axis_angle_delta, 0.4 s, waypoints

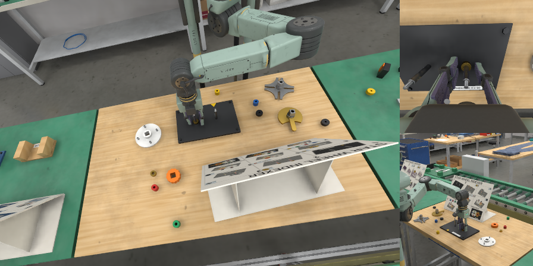R 573 -195 33, 0 0 -100, -2 -100 0, 37. Base. Camera 1009 -138 674, -50 -6 -86, 13 98 -14

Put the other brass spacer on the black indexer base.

position: 0.0 0.0 1.2; gripper: 4.4
